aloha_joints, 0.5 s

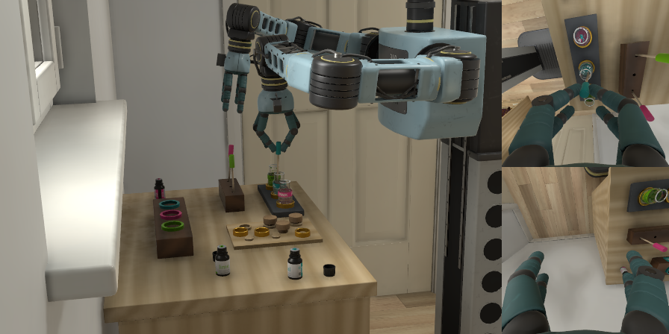R joints 99 58 -81 111 92 -99 -32, 469 -231 202, 17 -2 -99, 8 100 0, 112, tips 19 -66 131, 19 66 131, -19 66 131, -19 -66 131. L joints 93 21 -84 104 97 -92 -104, 392 -4 139, -4 -8 -100, 99 -14 -3, 6, tips 19 11 131, 19 -12 132, -19 -24 131, -19 24 131. Torso joints 624. Base. Camera 685 1572 522, -14 -95 -26, -99 15 -3
[1.615, 0.369, -1.470, 1.822, 1.688, -1.601, -1.818, 0.05, 0.019, 0.011, 0.131, 0.019, -0.012, 0.132, -0.019, -0.024, 0.131, -0.019, 0.024, 0.131, 1.722, 1.013, -1.406, 1.946, 1.604, -1.723, -0.554, 1.00, 0.019, -0.066, 0.131, 0.019, 0.066, 0.131, -0.019, 0.066, 0.131, -0.019, -0.066, 0.131, 0.624, 0.000, 0.000, 0.000]

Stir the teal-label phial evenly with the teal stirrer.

[1.623, 0.378, -1.474, 1.822, 1.710, -1.586, -1.828, 0.00, 0.019, 0.000, 0.126, 0.019, 0.005, 0.124, -0.019, -0.024, 0.131, -0.019, 0.024, 0.131, 1.724, 1.013, -1.405, 1.947, 1.606, -1.725, -0.553, 1.00, 0.019, -0.066, 0.131, 0.019, 0.066, 0.131, -0.019, 0.066, 0.131, -0.019, -0.066, 0.131, 0.623, 0.000, 0.000, 0.000]
